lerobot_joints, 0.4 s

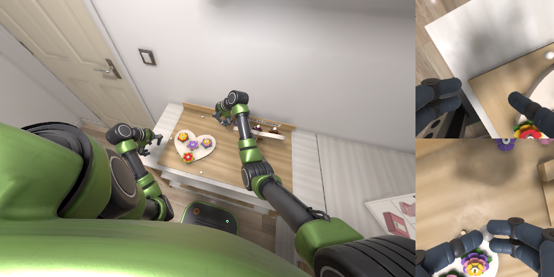R joints -25 34 76 28 -83 133, 624 80 120, 1 -4 -100, -26 -96 4, 5, tips 0 -11 129, 12 11 130, -12 12 130. L joints 46 -6 128 41 -106 121, 355 407 111, 0 0 -100, 86 -50 0, 53, tips 0 36 133, 12 -34 134, -12 -35 135. Torso joints 621. Base. Camera 99 21 811, 49 14 -86, 28 -96 0
{"right_j1.pos": -24.8, "right_j2.pos": 33.6, "right_j3.pos": 75.5, "right_j4.pos": 27.7, "right_j5.pos": -82.9, "right_j6.pos": 132.6, "right_grip.pos": 4, "right_thumb_x.pos": 0.0, "right_thumb_y.pos": -10.7, "right_thumb_z.pos": 129.2, "right_index_x.pos": 11.5, "right_index_y.pos": 10.8, "right_index_z.pos": 130.3, "right_middle_x.pos": -11.5, "right_middle_y.pos": 11.6, "right_middle_z.pos": 130.0, "left_j1.pos": 46.3, "left_j2.pos": -6.5, "left_j3.pos": 128.5, "left_j4.pos": 40.8, "left_j5.pos": -106.0, "left_j6.pos": 120.8, "left_grip.pos": 42, "left_thumb_x.pos": 0.0, "left_thumb_y.pos": 35.7, "left_thumb_z.pos": 133.0, "left_index_x.pos": 11.5, "left_index_y.pos": -34.2, "left_index_z.pos": 134.3, "left_middle_x.pos": -11.5, "left_middle_y.pos": -34.8, "left_middle_z.pos": 134.5, "t1.pos": 620.6, "forward.pos": 0.0, "left.pos": 0.0, "turn_left.pos": 0.0}

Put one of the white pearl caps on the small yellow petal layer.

{"right_j1.pos": -34.0, "right_j2.pos": 24.0, "right_j3.pos": 87.1, "right_j4.pos": 24.8, "right_j5.pos": -80.4, "right_j6.pos": 141.5, "right_grip.pos": 2, "right_thumb_x.pos": 0.0, "right_thumb_y.pos": -9.4, "right_thumb_z.pos": 128.8, "right_index_x.pos": 11.5, "right_index_y.pos": 9.7, "right_index_z.pos": 129.8, "right_middle_x.pos": -11.5, "right_middle_y.pos": 10.3, "right_middle_z.pos": 129.3, "left_j1.pos": 46.3, "left_j2.pos": -6.5, "left_j3.pos": 128.5, "left_j4.pos": 40.8, "left_j5.pos": -106.0, "left_j6.pos": 120.8, "left_grip.pos": 43, "left_thumb_x.pos": 0.0, "left_thumb_y.pos": 35.9, "left_thumb_z.pos": 133.0, "left_index_x.pos": 11.5, "left_index_y.pos": -34.5, "left_index_z.pos": 134.4, "left_middle_x.pos": -11.5, "left_middle_y.pos": -34.9, "left_middle_z.pos": 134.6, "t1.pos": 620.6, "forward.pos": 0.1, "left.pos": 0.1, "turn_left.pos": 0.0}
